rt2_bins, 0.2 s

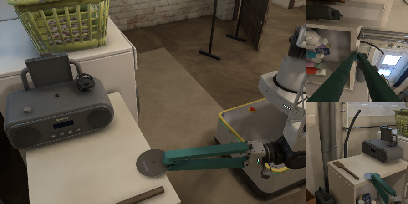R 906 262 14, 92 -38 -9, 8 -3 100, 0. Camera 1189 806 738, -30 -73 -61, -92 39 -2

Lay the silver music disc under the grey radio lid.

0 129 127 137 127 126 126 254
